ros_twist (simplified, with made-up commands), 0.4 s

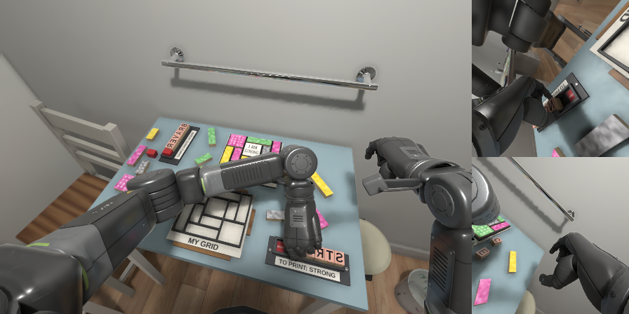R 481 -179 190, 33 3 -94, 93 18 33, 34, tips 14 13 124, 15 80 125, 7 44 74, -10 40 66, -21 39 60. L 330 -66 33, 0 -33 -95, 100 2 -1, 13, tips 15 -27 124, 16 -67 125, 6 -45 63, -10 -43 56, -22 -42 51. Base. Camera 103 21 589, 63 19 -75, 27 -96 -2

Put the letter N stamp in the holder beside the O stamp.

right_twist: {linear: {x: 0.000, y: 0.000, z: 0.000}, angular: {x: 0.00, y: 0.00, z: 0.00}}
right_gripper: {position: 0.033}
right_thumb: {thumb_x: 0.000, thumb_y: 0.000, thumb_z: 0.000}
right_index: {index_x: 0.000, index_y: 0.000, index_z: 0.000}
right_middle: {middle_x: 0.000, middle_y: 0.000, middle_z: 0.000}
right_ring: {ring_x: 0.000, ring_y: 0.000, ring_z: 0.000}
right_little: {little_x: 0.000, little_y: 0.000, little_z: 0.000}
left_twist: {linear: {x: 0.000, y: 0.000, z: -0.001}, angular: {x: 0.00, y: 0.00, z: 0.00}}
left_gripper: {position: 0.017}
left_thumb: {thumb_x: -0.003, thumb_y: 0.027, thumb_z: 0.005}
left_index: {index_x: 0.001, index_y: -0.026, index_z: 0.005}
left_middle: {middle_x: 0.000, middle_y: 0.000, middle_z: 0.000}
left_ring: {ring_x: 0.000, ring_y: 0.000, ring_z: 0.000}
left_little: {little_x: 0.000, little_y: 0.000, little_z: 0.000}
cmd_vel: {linear: {x: 0.000, y: 0.000}, angular: {z: 0.000}}
